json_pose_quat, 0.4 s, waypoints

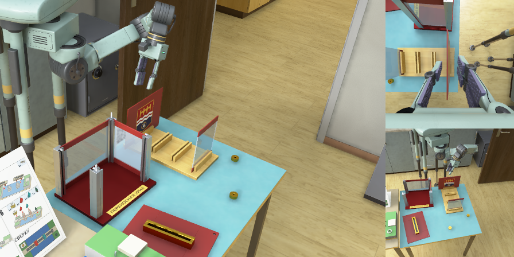R 552 -80 1011, -11 -32 -94, -95 31 0, 34. Base. Camera 962 -1507 1795, -13 83 -54, 97 22 11
{"arm": {"position": [0.552, -0.080, 1.011], "rotation": [0.140, 0.578, -0.797, 0.100], "gripper": 0.034}, "base": [0.000, 0.000, 0.000]}

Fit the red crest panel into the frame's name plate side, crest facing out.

{"arm": {"position": [0.552, -0.080, 0.935]}}
